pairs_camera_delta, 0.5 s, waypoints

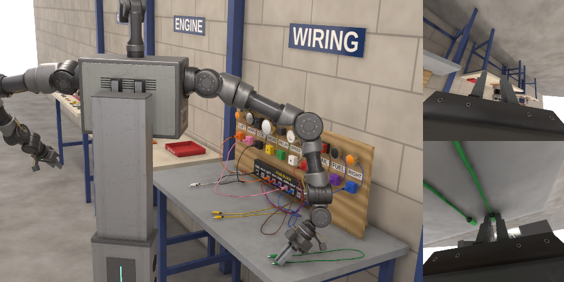R 241 418 1663, -65 76 8, 21 27 -94, 12. L -721 114 2203, 25 51 82, -92 -13 36, 30. Base. Camera 865, 3 -96 -27

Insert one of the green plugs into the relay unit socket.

R: position x=-2 y=-32 z=+0 rotation rx=+0.1 ry=+1.7 rz=+1.2 grip=-12 | L: position x=+0 y=+0 z=+0 | base forward=+0 left=+0 turn_left=+0.0
